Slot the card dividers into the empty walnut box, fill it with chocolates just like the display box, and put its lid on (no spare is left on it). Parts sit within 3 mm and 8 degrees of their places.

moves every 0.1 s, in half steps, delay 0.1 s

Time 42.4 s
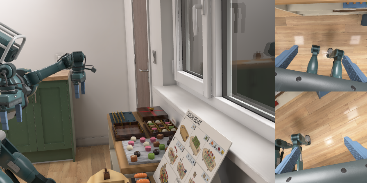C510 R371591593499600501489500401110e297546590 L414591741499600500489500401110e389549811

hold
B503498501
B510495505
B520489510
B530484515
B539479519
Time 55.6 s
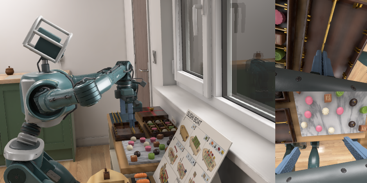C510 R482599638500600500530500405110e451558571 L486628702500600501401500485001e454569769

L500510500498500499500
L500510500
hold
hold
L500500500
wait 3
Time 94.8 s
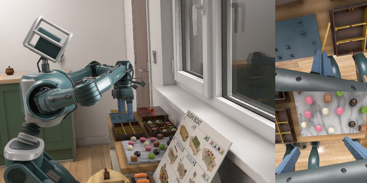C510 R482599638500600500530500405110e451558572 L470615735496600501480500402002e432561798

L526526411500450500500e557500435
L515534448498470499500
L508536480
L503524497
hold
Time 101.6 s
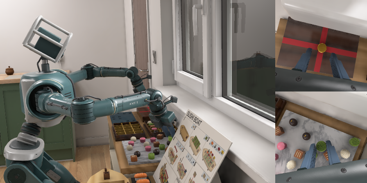C510 R528618623535588532568500427025e447573566 L510616783542591506515500401046e418567808

R429498603500520500500
R428498605502520501500
R427500602502520501500
R429498603502522501500
R429498603502522501500
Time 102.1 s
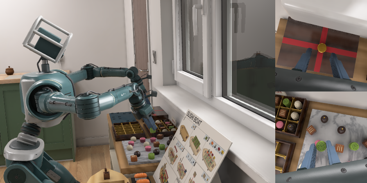C510 R509617650540588525553500415025e451570569 L510616783541591506515500401046e418567808

R428500605502520501500e560484575
R427500604502520501500e561478588
R427498604502522501500
R427498602502520501500
R427500602502520501500
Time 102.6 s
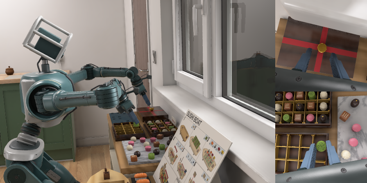C510 R490617678544588516536500407025e467566591 L510616783541591506515500401046e418567808

R427500602502520501500
R427500602502520501500e521486643
R430506595502520501500
R439514583502518501500
R461524553
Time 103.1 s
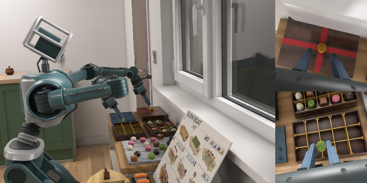C510 R471617704546588508518500402025e475563628 L510616783542591506515500401046e418567808

R484530524
R496520505
R500506500
hold
hold
R502516496499502502500
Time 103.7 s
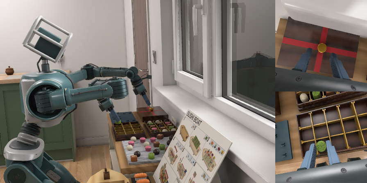C510 R467622709546588508515500401025e474566638 L510616783542591506515500401046e418567808

R504530495498502504500
R504530495
R503522497
R501516498
R500510500500500500507
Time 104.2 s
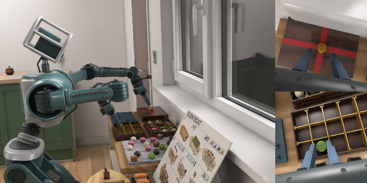C510 R468628708545589507515500401025e475570638 L510616783542591506515500401046e418567808

hold
hold
hold
R500496500
R500482500499500502500
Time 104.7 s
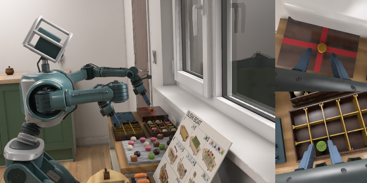C510 R468629709545589507514500401032e475570638 L510616783542591506515500401046e418567808

R502466494498500504510e499474491
R522454472499500508500
R544450447497500512500
R565468421497500512500
R580490406497500512500
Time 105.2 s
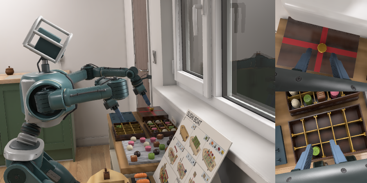C510 R474619701539592506515500401042e475565629 L510616783542591506515500401046e418567808

R585504401497500512500
R585504399497500512500
R585504399497500512500e474504407
R585504399497500512500
R585502401497500512500
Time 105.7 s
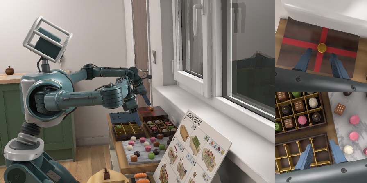C510 R497619674528596504515500401042e471567600 L510616783542591506515500401046e418567808

R585502401496500514500
R585502401497500512500
R583502400497500512500
R579508405497500512500
R571514417498500510500e499504497
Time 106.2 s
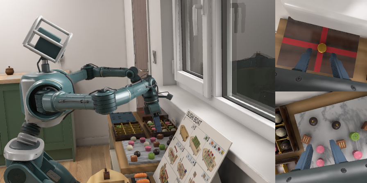C510 R520620647516599503515501401042e465570587 L510616783542591506515500401046e418567808

R547524448498500506500e501504503
R524530478e504508506
R509522495
hold
hold
